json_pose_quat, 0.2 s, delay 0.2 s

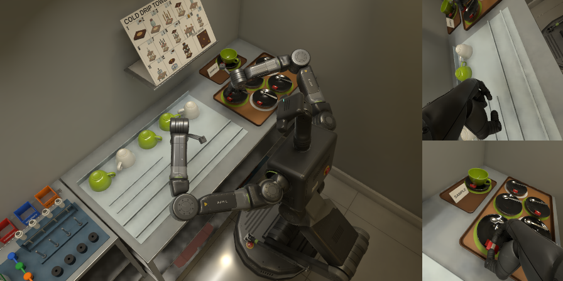R 588 -213 88, 31 25 -92, 9 -97 -24, 5, tips 18 31 107, 18 60 109, 6 43 69, -10 41 61, -22 40 55. L 494 287 157, 1 49 -87, -40 80 44, 13, tips 17 -27 107, 17 -67 108, 6 -43 74, -10 -40 66, -21 -39 60. Base. Camera -79 754 1284, 37 -45 -81, -77 -64 0
{"right": {"position": [0.588, -0.213, 0.088], "rotation": [0.124, -0.979, -0.026, -0.160], "gripper": 0.005, "thumb": [0.018, 0.031, 0.107], "index": [0.018, 0.060, 0.109], "middle": [0.006, 0.043, 0.069], "ring": [-0.010, 0.041, 0.061], "little": [-0.022, 0.040, 0.055]}, "left": {"position": [0.494, 0.287, 0.157], "rotation": [0.055, -0.194, 0.948, 0.245], "gripper": 0.013, "thumb": [0.017, -0.027, 0.107], "index": [0.017, -0.067, 0.108], "middle": [0.006, -0.043, 0.074], "ring": [-0.010, -0.040, 0.066], "little": [-0.021, -0.039, 0.060]}, "base": [0.000, 0.000, 0.000]}

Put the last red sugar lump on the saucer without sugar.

{"right": {"position": [0.581, -0.317, 0.090], "rotation": [0.181, -0.969, -0.038, -0.166], "gripper": 0.000, "thumb": [0.018, 0.033, 0.105], "index": [0.018, 0.056, 0.107]}, "left": {"thumb": [0.017, -0.027, 0.106]}}
